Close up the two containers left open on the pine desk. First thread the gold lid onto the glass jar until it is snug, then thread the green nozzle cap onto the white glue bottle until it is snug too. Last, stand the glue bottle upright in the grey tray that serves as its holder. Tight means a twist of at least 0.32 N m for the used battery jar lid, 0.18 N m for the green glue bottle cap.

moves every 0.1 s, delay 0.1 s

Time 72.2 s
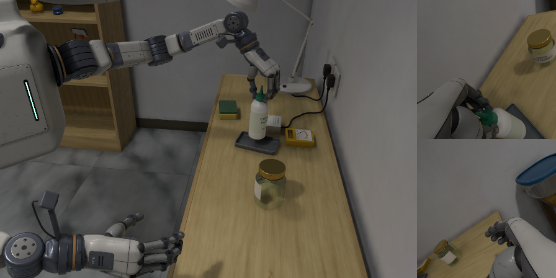C533 R475626368554529579582500443082t515498624i521596626m504595625r487596622l473593608e364595349 L537615487501600500419500559018t517472624i520438626m503440626r488446622l472443609e459592518

L503519499e499505500
L502520500e498507500
L501514500
L500507499t501471489
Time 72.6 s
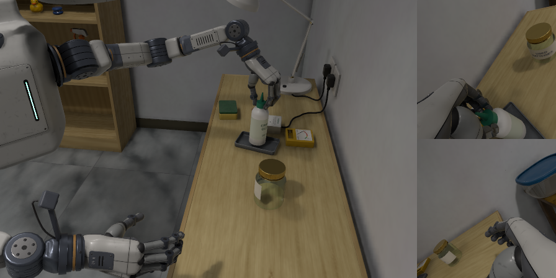C533 R475626368554529579582500443082t515498624i521596626m504595625r487596622l473593608e364595349 L538622487500600500419500559018t517472624i520438626m503440626r488446622l472443609e458594518

hold
hold
hold
L500503501t501484496i500511497m501505498
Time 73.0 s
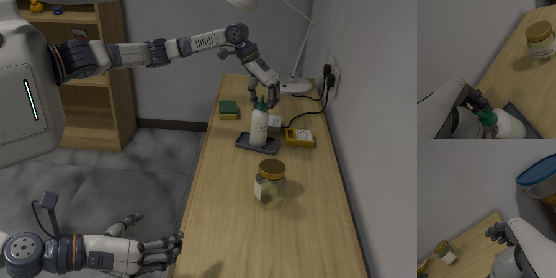C533 R474626368554529579582500443082t515498624i521596626m504595625r487596622l473593608e364595349 L538623487501600500419501559018t516473624i520438626m503440626r488446622l472443609e458594518

Lt501500500i500500501m500501500
Lt500502500i500498500m500498500r500498500l500498500
Lt500503500i500496500m500496500r500495500l500495500
Lt500508499i500489499m500492499r500483500l500484500
Lt500513499i500485499m501486499r500480500l499483501
